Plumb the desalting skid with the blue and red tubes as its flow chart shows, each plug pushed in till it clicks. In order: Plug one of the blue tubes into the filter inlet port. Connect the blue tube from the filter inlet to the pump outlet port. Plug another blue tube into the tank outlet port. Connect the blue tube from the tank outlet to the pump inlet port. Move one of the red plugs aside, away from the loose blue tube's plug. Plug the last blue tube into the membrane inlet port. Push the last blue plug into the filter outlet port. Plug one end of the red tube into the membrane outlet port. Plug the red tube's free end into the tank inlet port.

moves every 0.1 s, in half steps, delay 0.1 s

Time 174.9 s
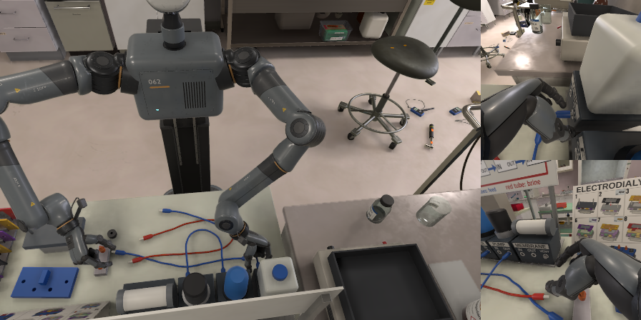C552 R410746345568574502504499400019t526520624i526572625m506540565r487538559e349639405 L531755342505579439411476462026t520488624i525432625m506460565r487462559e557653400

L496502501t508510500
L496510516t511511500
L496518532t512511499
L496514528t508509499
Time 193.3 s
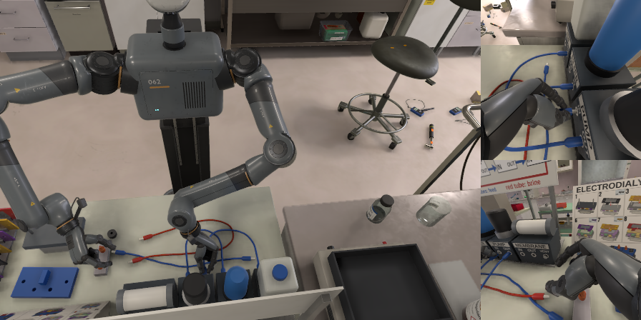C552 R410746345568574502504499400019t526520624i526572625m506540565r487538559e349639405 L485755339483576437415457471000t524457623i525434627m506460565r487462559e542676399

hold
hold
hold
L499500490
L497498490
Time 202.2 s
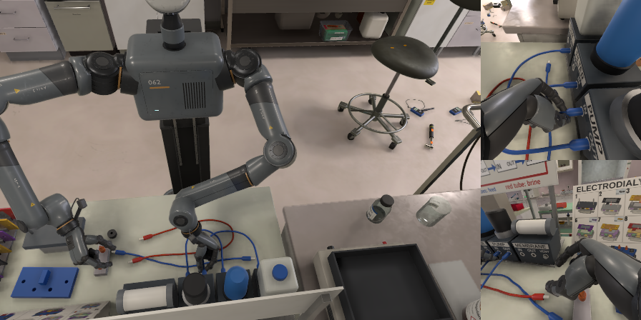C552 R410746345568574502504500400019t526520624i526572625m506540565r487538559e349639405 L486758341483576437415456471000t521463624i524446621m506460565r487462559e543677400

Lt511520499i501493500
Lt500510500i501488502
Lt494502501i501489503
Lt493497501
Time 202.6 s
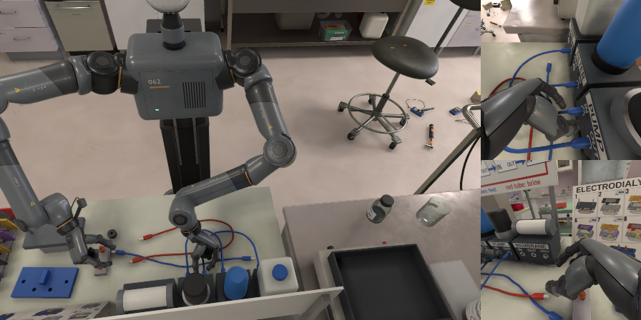C552 R410746345568574502504500400019t526520624i526572625m506540565r487538559e349639405 L485758341483576437415456471022t532484623i525432623m506460565r487462559e543677400

Lt496496500i500498501
hold
hold
hold
R492498497500492500500 L498478514
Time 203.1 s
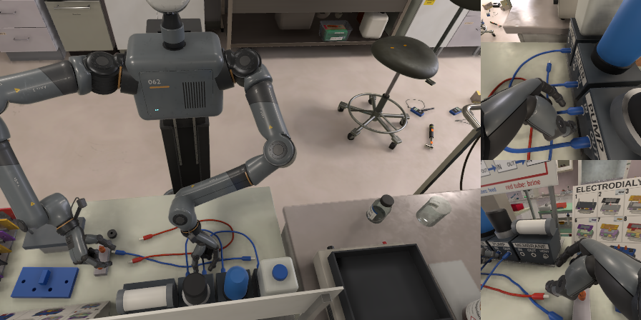C552 R410746345568574502504500400019t526520624i526572625m506540565r487538559e349639405 L485758341483576437415456471020t526480624i526428624m506460565r487462559e543677400

R482494496500484500500 L495456525500504498500
R475490495500476500500e512484487 L488444531499516494500
R469490494500470500500 L480444530499526492500
R463490491502468500500 L472454525497532490500
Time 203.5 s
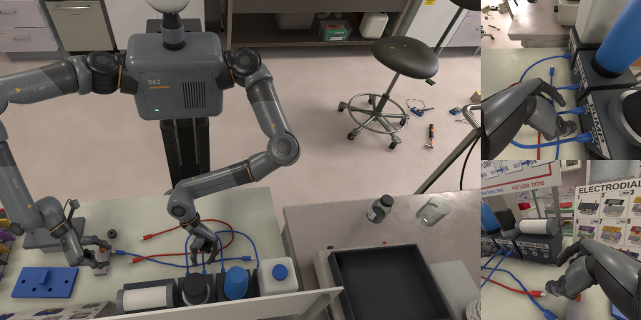C552 R407745345567573508512499401019t526520624i526572625m506540565r487538559e351637403 L484752345482576437414457473019t526480624i526428624m506460565r487462559e546674400

R461496493502468500500 L465466517497534490500
R463508493502476502500 L462476513497534490500
R466516495500488502500 L458480512495534489500
R480512497500496500500 L456484512495534489500
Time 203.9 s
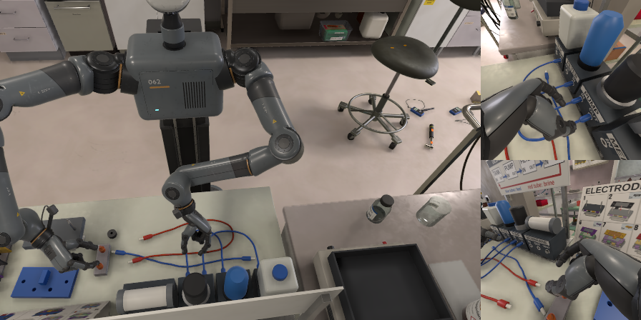C552 R399744344564573523534500406019t526520624i526572625m506540565r487538559e356636398 L477742350473576442407464496019t526480624i526428624m506460565r487462559e545668397

R494504501 L452486512495534491500
L452490512493534493500e474478484
L452494510493536493500e468468482
L453494508493534493500e463456479
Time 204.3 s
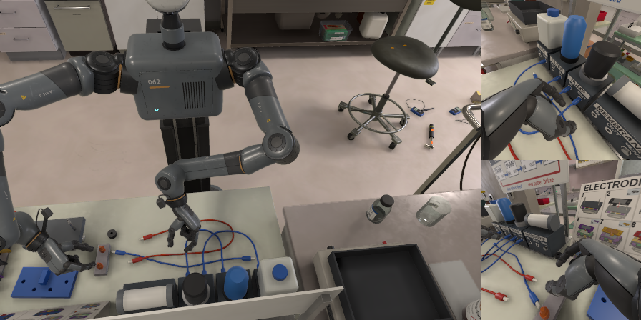C552 R395746343563574526538501407019t526520624i526572625m506540565r487538559e356638397 L466739353463577448407472525019t526480624i526428624m506460565r487462559e540664394

L453498508493534493500e456456480
L451500507491534493500e452456481
L451502507491534493500e452462485
L453508508491534493500e453466490
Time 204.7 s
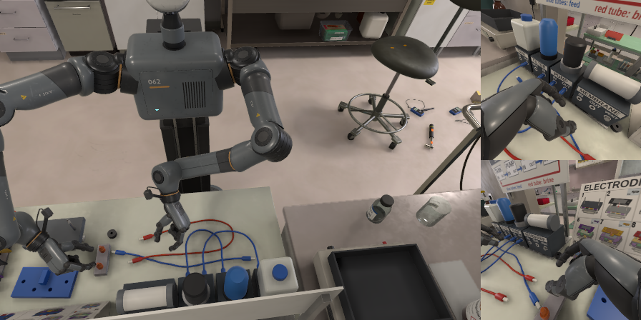C552 R396746343563574526537501407019t526520624i526572625m506540565r487538559e356638397 L456739355456576453414479547019t526480624i526428624m506460565r487462559e531655390

L455510508491534495500e452472494
L457516506490534497500e462486495
L457522506490536497500
L461526505490534497500
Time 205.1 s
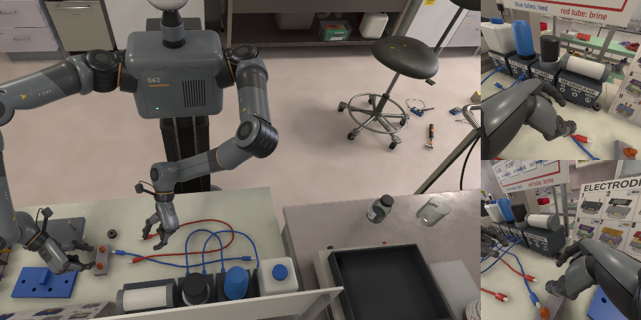C552 R396745343563574526537501407019t526520624i526572625m506540565r487538559e356638397 L445740357448576460428487569019t526480624i526428624m506460565r487462559e521650388

L463528503488534498500
L471540504488534498500
R500500500 L477546503490532499500e497540506
L486550502494524499500e503544506
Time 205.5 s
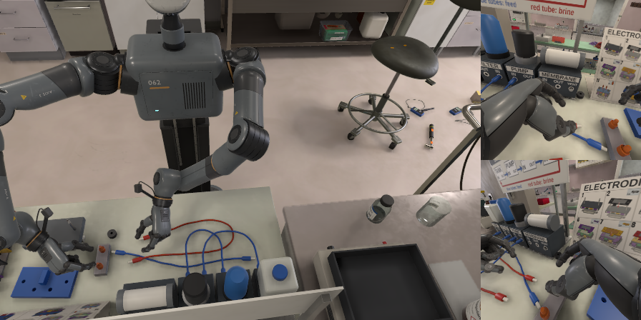C552 R396746343563574526537501407019t526520624i526572625m506540565r487538559e356638397 L436748358440574469451497587019t526480624i526428624m506460565r487462559e516653388

L494548501496514501500e497542508
L498532502
hold
hold
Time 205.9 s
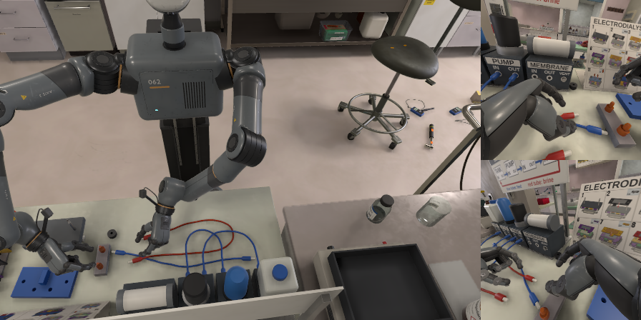C552 R396746343563574526537501407019t526520624i526572625m506540565r487538559e356638397 L434758359437573475463500593019t526480624i526428624m506460565r487462559e515662390

hold
hold
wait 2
L502500498
hold
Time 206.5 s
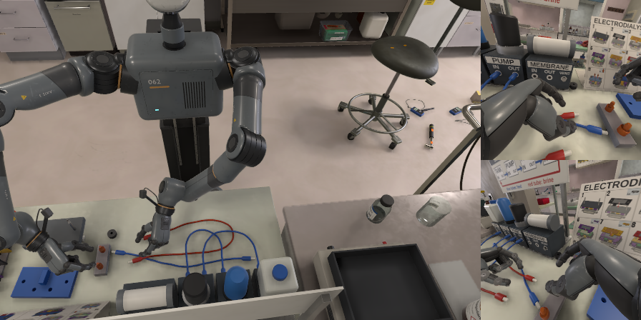C552 R395746343563574526537501407019t526520624i526572625m506540565r487538559e356638397 L434758359437573475462500593019t526480624i526428624m506460565r487462559e515662390

hold
hold
L490502486501500496500
L477506473503498490500
L465518461506498487500
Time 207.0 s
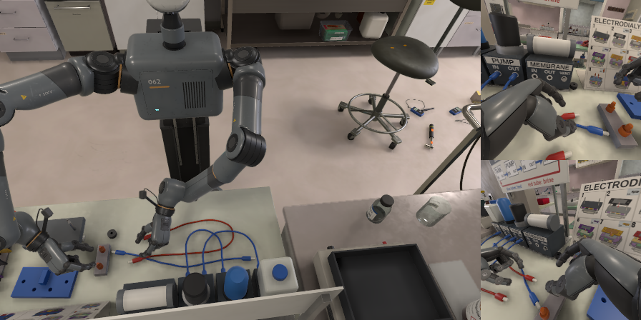C552 R396746343563574526537501407019t526520624i526572625m506540565r487538559e356638397 L433758357438574474462500593019t526480624i526428624m506460565r487462559e514662390

L462530456506498483500
L472538468504498486500
L484540484503498490500
L495530495
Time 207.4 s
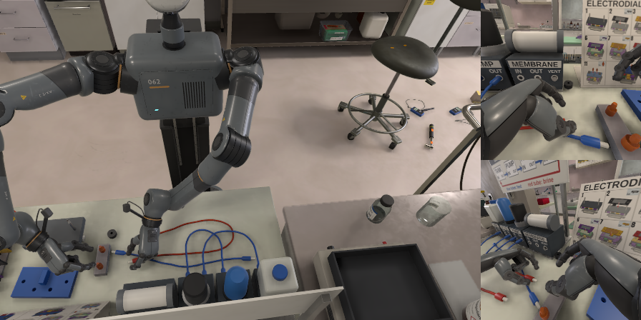C552 R395746343563574526537501407019t526520624i526572625m506540565r487538559e356638397 L426764349446581476461501592019t526480624i526428624m506460565r487462559e504665392

L500518500
hold
Lt498500501
Lt497499501i500500501
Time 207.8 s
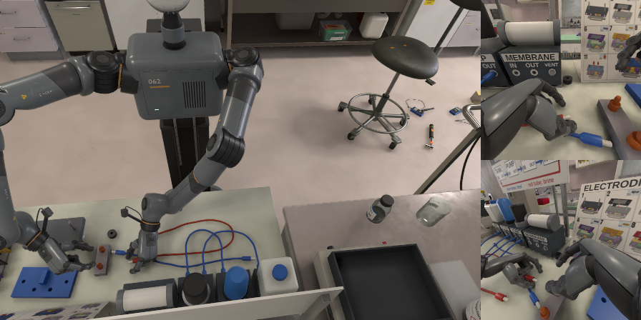C552 R396746344563574526537500407019t526520624i526572625m506540565r487538559e356638397 L426768348448582477461501592019t527480624i526428624m506460565r487462559e501667393

Lt495499501
Lt494500500
L502500500t493500499
L504496501t493501499
L513496506
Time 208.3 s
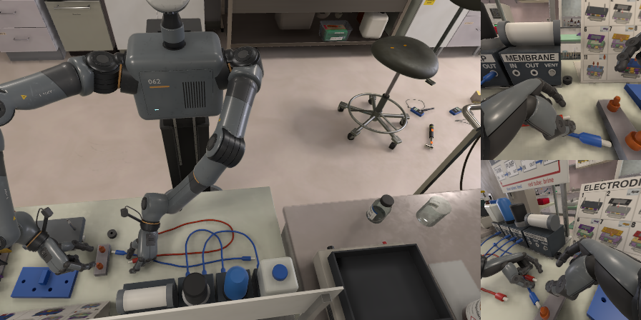C552 R395746343563574526537500407019t526520624i526572625m506540565r487538559e356638397 L425768348448582477460500592018t525479624i526428625m506460565r487462559e501667393

L520498513t499502500
L524500517t504502500
L522500515t508502500
L515500508t507500501
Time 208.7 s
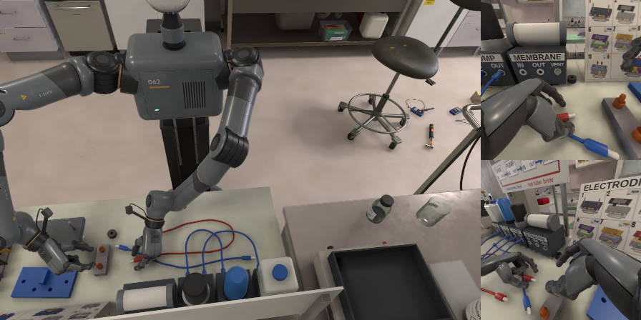C552 R395746343563574526537501407019t526520624i526572625m506540565r487538559e356638397 L430768351448582477460501592020t523481624i526428625m506460565r487462559e504665392

Lt502499501
Lt498498500
hold
hold
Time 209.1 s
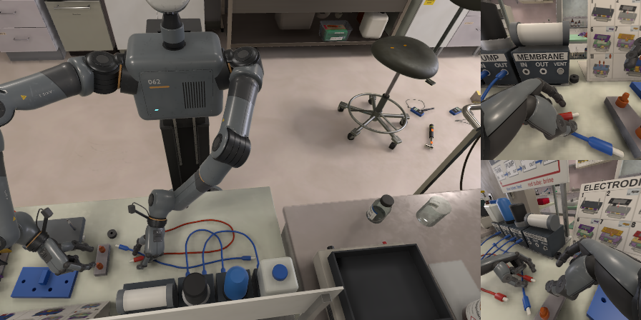C552 R395746343563574526537501407019t526520624i526572625m506540565r487538559e356638397 L431768351448582477460501592019t527480624i526428625m506460565r487462559e505665391

hold
Lt499487500i499508500
Lt499483501i499507501
Lt499486500i499508500
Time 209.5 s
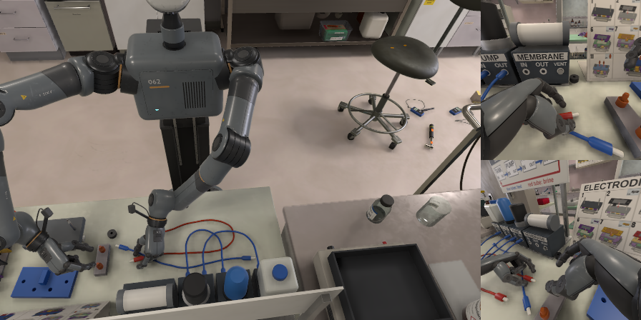C552 R395746343563574526537501407019t526520624i526572625m506540565r487538559e356638397 L431768351448582477460501592011t525473624i525432625m506460565r487462559e505665391

Li499509499
hold
Lt500497499i499510498
Lt501494498i499511497
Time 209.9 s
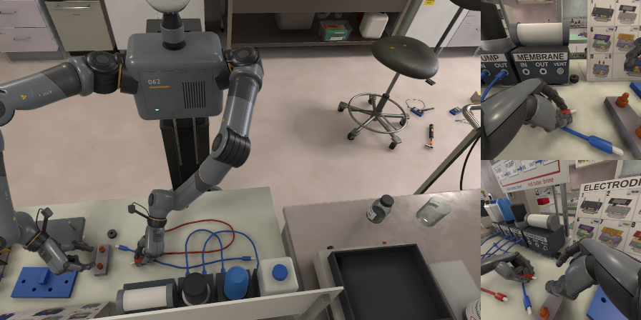C552 R395746343563574526537501407019t526520624i526572625m506540565r487538559e356638397 L431768351448582477460501592000t525465625i525438626m506460565r487462559e505665391

Lt501491497
Lt501488496
Lt502485495
Lt502482494
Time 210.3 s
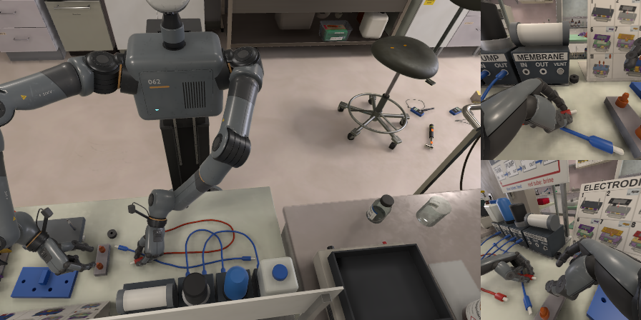C552 R395746343563574526537501407019t526520624i526572625m506540565r487538559e356638397 L431768351448582477460501592000t525465624i525440626m506460565r487462559e505665391

hold
hold
hold
hold
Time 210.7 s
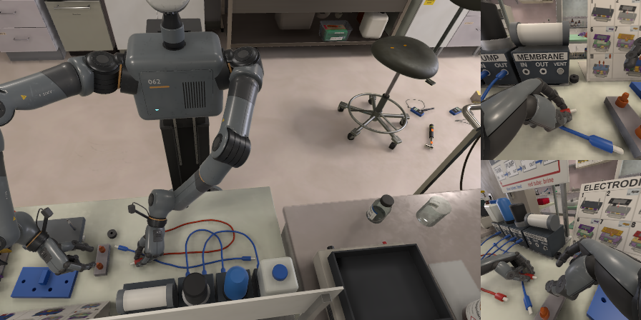C552 R395746343563574526537501407019t526520624i526572625m506540565r487538559e356638397 L431768351448582477460501592000t526461624i525437626m506460565r487462559e505665391

L500488502
L499474506500504500500
L501460524500512500500
L502454547500520500500
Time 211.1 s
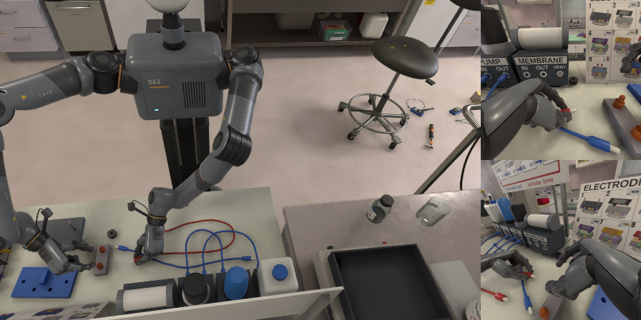C552 R395746343563574526537501407019t526520624i526572625m506540565r487538559e356638397 L431764353448582478463501593000t526461623i525437626m506460565r487462559e506662391

L503466565500526500500
L504486577500530500500
L503498581500532502500
L501500579500530502500
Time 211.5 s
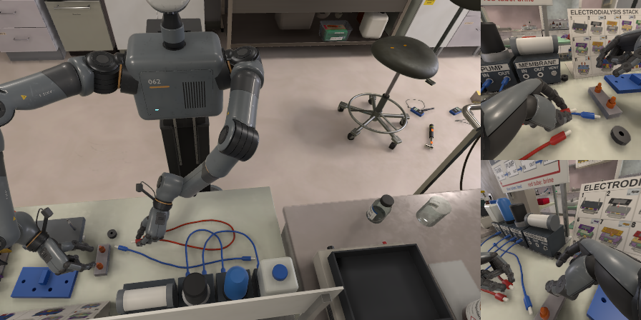C552 R395746343563574526537500407019t526520624i526572625m506540565r487538559e356638397 L432758368445583489482501598000t526461623i525437626m506460565r487462559e509654389

L501504581500530500500
L501508581500532500500
L501512581500532500500
L502518577500530500500
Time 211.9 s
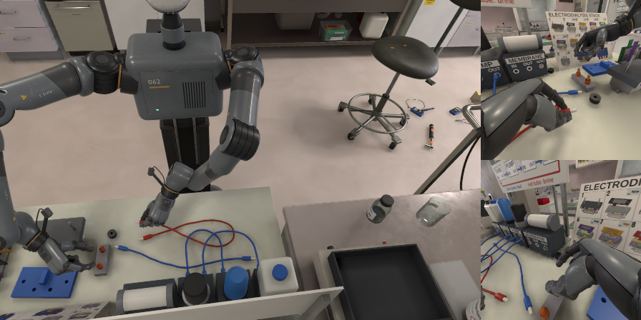C552 R395746343563574526537501407019t526520624i526572625m506540565r487538559e356638397 L432759386443582502505501600000t526461623i525437626m506460565r487462559e510653389

L501530567500524500500
L501536553502516500500e499538506
L500530530502508500500e499532506
L501518508
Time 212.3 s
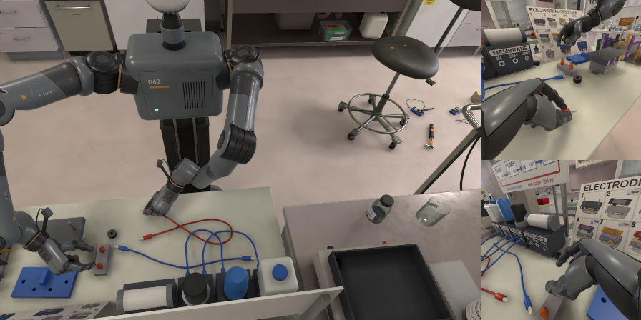C552 R395746343563574526537500407019t526520624i526572625m506540565r487538559e356638397 L432765399444582511520501598000t526461623i525437626m506460565r487462559e509659390

L502508502
hold
L500500500
hold
Lt500510501i501494501
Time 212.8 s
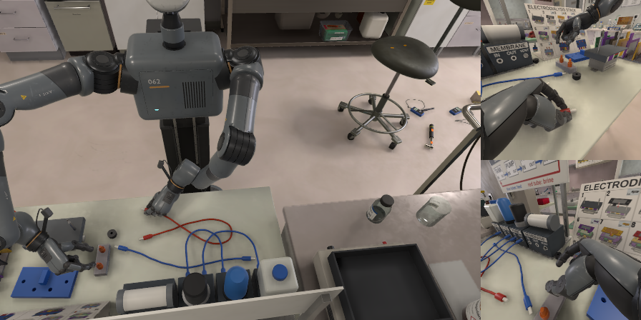C552 R395746343563574526537501407019t526520624i526572625m506540565r487538559e356638397 L432768400444582511521501598000t526461623i525437626m506460565r487462559e509661390

Lt502517500i501491501
Lt503516499i501492500
L500500500t500518499i501493500
Lt498508500i500497499
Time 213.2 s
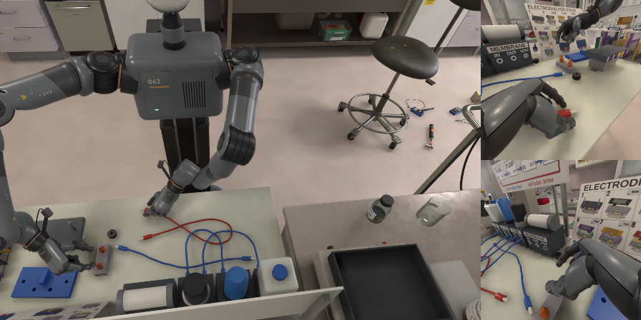C552 R395746343563574526537501407019t526520624i526572625m506540565r487538559e356638397 L432768400444582511521501598015t528476623i526429627m506460565r487462559e509661390

Lt498502501i500499499
hold
Li500501499
Lt500498500i500501499
hold
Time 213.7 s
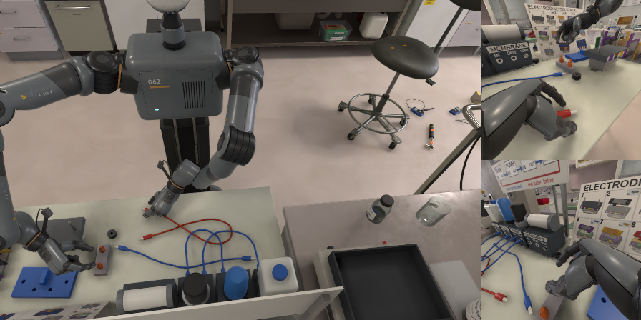C552 R395746343563574526537501407019t526520624i526572625m506540565r487538559e356638397 L432768400444582511521501598020t526480624i526428625m506460565r487462559e509661390

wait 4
L500500502
hold
hold
L500500500
L500496500
L500476500
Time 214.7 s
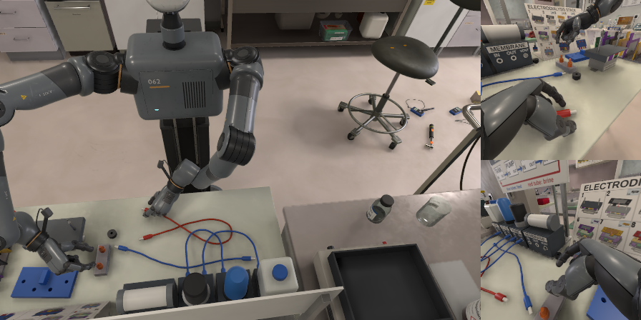C552 R395746343563574526537501407019t526520624i526572625m506540565r487538559e356638397 L432768400444582511521501598019t526480624i526428625m506460565r487462559e509661390

L500452498
L497426490500498502500
L495410479501498506500
L491412460501498506500
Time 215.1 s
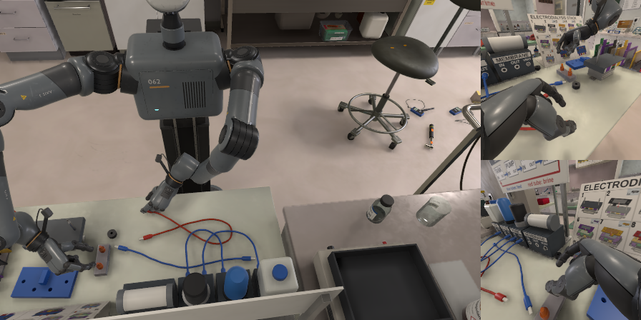C552 R395746343563574526537501407019t526520624i526572625m506540565r487538559e356638397 L432758399444582511520501598019t526480624i526428625m506460565r487462559e510652389

L485424444501496506500e514424500
L480444427503496508500e508442503
L476466412503496508500e522478501
L474496406501496508500
